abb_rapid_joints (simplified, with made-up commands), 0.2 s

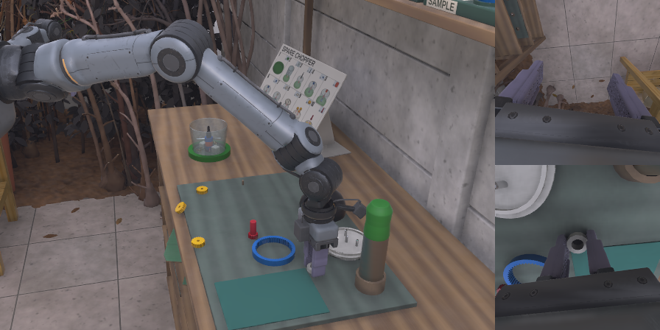R joints 47 117 -129 64 -15 43 -47, -127 -825 28, 0 0 -100, -94 -34 0, 28. L joints 63 -20 -10 41 -1 -106 23, 666 -11 140, 0 0 -100, 0 100 0, 94. Torso joints 732. Base. Camera -1030 -706 716, 89 2 -45, 3 -100 0
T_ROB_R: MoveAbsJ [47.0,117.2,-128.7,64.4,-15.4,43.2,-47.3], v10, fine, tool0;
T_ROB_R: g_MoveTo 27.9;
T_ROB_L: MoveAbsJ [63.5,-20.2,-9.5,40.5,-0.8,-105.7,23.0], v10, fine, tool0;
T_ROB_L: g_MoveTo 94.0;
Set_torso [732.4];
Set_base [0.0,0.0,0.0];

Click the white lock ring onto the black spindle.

T_ROB_R: MoveAbsJ [44.0,118.7,-125.5,65.9,-16.1,43.7,-47.5], v80, fine, tool0;
T_ROB_R: g_MoveTo 0.0;
